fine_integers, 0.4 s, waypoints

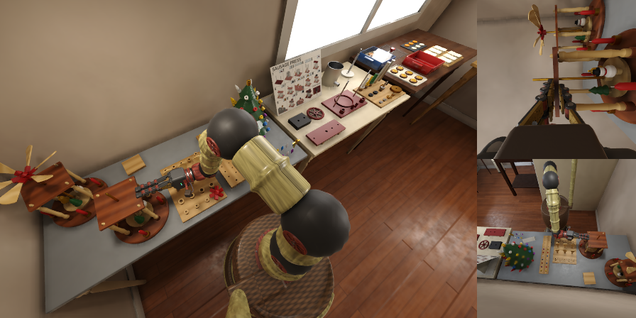R 429 417 938, -4 100 2, 0 2 -100, 10. Base. Camera 41 167 1590, 50 -21 -84, -38 -92 0
42883,41724,93827,-15483,-284,270,967,0,0,0

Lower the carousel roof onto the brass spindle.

42834,41770,93539,-15443,-279,265,27,-15,-46,8
